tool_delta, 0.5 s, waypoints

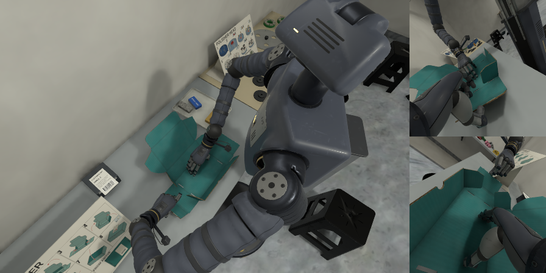R 46 1062 472, 1 100 -5, -64 -3 -77, 96, tips 15 -12 122, 21 105 124, 4 106 124, -13 107 122, -28 104 102. L -74 1011 256, 19 95 26, -56 32 -76, 30, tips 16 -16 107, 16 -77 108, 6 -43 75, -10 -40 66, -21 -39 60. Base. Camera 1077, 5 85 52, 100 -6 0

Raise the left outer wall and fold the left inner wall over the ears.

R501496518503501500500t504504501i500500500m501507500r500500500l500500500 L499398473501501500498t500498499i500500500m500500500r500500500l500500500 B500500500
